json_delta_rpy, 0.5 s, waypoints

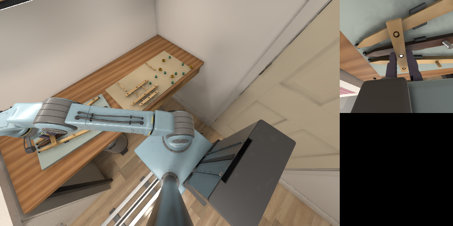R 568 485 935, 0 0 -100, -13 -99 0, 19. Base. Camera -17 140 1546, 30 -32 -90, -72 -69 0

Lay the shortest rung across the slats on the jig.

{"arm": {"position": {"x": 0.1, "y": 0.0, "z": -13.0}, "grip": 0.00}, "base": {"forward": 0.0, "left": 0.1, "turn_left": 0.0}}
